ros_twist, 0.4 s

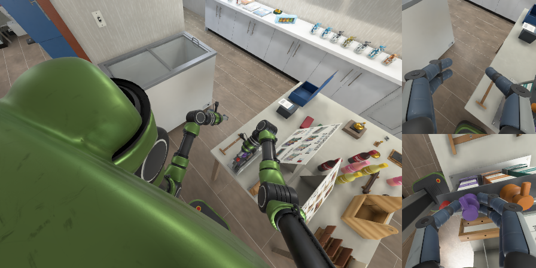R 526 79 172, 0 0 -100, 95 -31 0, 29, tips 0 -23 145, 12 22 146, -12 22 146. L 576 332 306, 72 27 -64, 35 -94 0, 61, tips 0 39 145, 12 -38 147, -12 -38 146. Base. Camera 86 46 1008, 39 33 -86, 65 -76 0

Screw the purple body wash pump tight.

right_twist: {linear: {x: 0.001, y: 0.001, z: -0.001}, angular: {x: -0.01, y: 0.00, z: -1.79}}
right_gripper: {position: 0.008}
right_thumb: {thumb_x: 0.000, thumb_y: 0.057, thumb_z: -0.025}
right_index: {index_x: 0.000, index_y: -0.047, index_z: -0.019}
right_middle: {middle_x: 0.000, middle_y: -0.047, middle_z: -0.018}
left_twist: {linear: {x: 0.000, y: 0.000, z: 0.000}, angular: {x: 0.00, y: 0.00, z: 0.00}}
left_gripper: {position: 0.061}
left_thumb: {thumb_x: 0.000, thumb_y: 0.000, thumb_z: 0.000}
left_index: {index_x: 0.000, index_y: 0.000, index_z: 0.000}
left_middle: {middle_x: 0.000, middle_y: 0.000, middle_z: 0.000}
cmd_vel: {linear: {x: 0.000, y: 0.000}, angular: {z: 0.000}}
